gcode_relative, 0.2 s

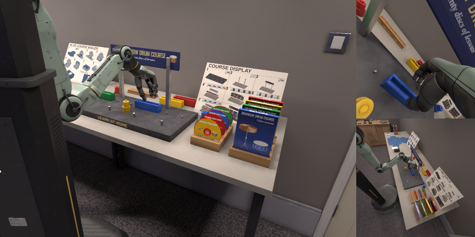R 474 -309 102, -11 -26 -96, 87 -49 3, 55, tips 19 19 149, 31 93 150, 8 93 149, -14 48 79. Base. Camera -652 -425 485, 91 -4 -41, -2 -100 4

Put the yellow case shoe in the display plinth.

G91 G1 X8.4 Y-0.5 Z5.8 A-13.0 B3.2 C1.0 S55.3
